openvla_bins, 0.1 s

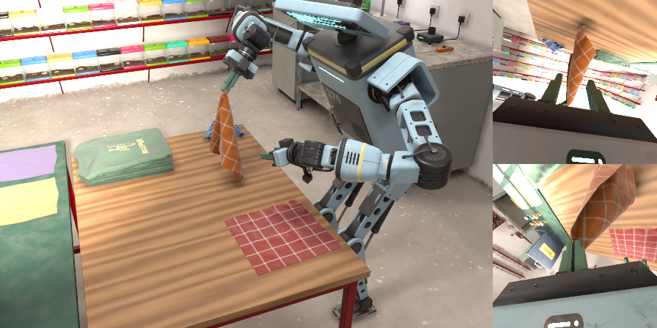R -70 -256 1565, -52 86 -3, 79 49 37, 3. L 78 -35 1465, -53 -4 85, -81 31 -49, 46. Base. Camera 1693, -2 -86 -50

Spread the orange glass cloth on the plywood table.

129 122 124 130 120 129 10 127 129 129 129 127 130 113 128 128 128
